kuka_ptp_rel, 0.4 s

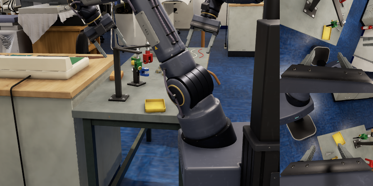R joints -36 52 -3 52 13 90 54, 466 131 264, -29 34 -89, 37 90 23, 77. L joints 38 13 -5 72 15 95 -35, 386 458 284, 17 -49 -85, 11 -85 51, 77. Torso joints 475. Camera -963 304 543, 95 4 -31, 3 -100 -3

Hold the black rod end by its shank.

R: PTP_REL {A1 4.35, A2 6.63, A3 3.33, A4 -2.00, A5 10.01, A6 -5.58, A7 5.66}
R: GRIP(65.0)
L: PTP_REL {A1 4.98, A2 5.70, A3 0.42, A4 3.05, A5 14.61, A6 -0.60, A7 -2.46}
L: GRIP(65.0)
